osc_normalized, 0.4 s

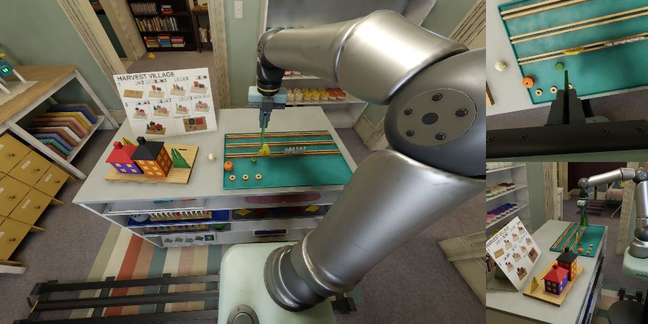R 462 61 231, 0 1 -100, -9 -100 -1, 5. Base. Head -2 51. Camera 8 147 590, 62 -2 -78, -3 -100 0

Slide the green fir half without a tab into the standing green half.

[0.000, 0.000, 0.000, 0.000, 0.000, 0.000, 1.00, -0.012, 0.556, -0.002, 0.000, 0.000]
